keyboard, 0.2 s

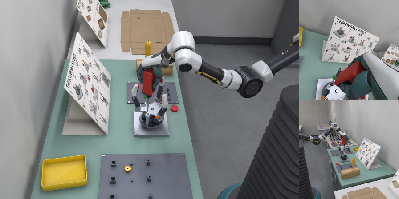R 39 741 945, -2 100 -2, -89 -1 45, 35, tips 19 22 124, 20 73 126, 4 72 125, -12 68 121, -27 68 109. Base. Camera 1013, 4 66 75, 100 -6 0

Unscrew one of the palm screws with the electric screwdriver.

> d15 r2 w16 x15
